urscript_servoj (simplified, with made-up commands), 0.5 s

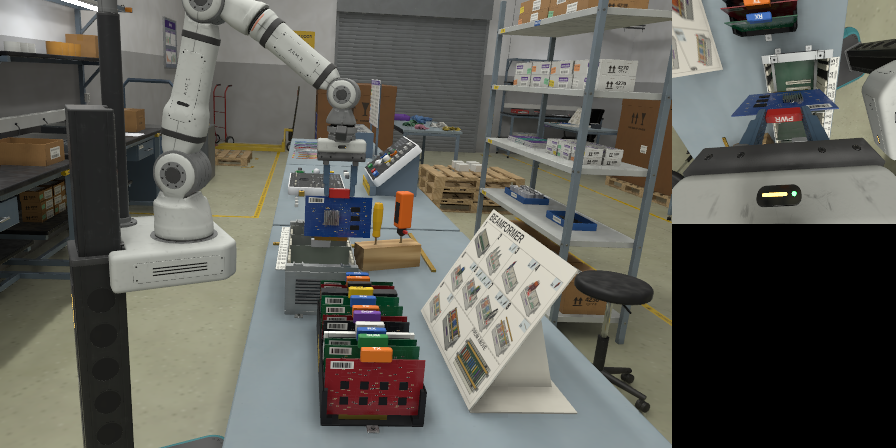R joints 36 5 122 0 53 -102, 374 -233 286, 0 0 -100, -91 42 0, 49. Torso joints 594. Base. Camera -250 -1379 549, 46 85 -26, 88 -46 5
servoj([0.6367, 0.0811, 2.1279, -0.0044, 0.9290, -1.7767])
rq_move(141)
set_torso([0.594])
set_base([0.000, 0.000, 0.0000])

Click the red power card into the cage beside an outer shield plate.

servoj([0.3127, 0.0327, 2.1838, 0.0032, 0.9223, -1.4575])
rq_move(163)
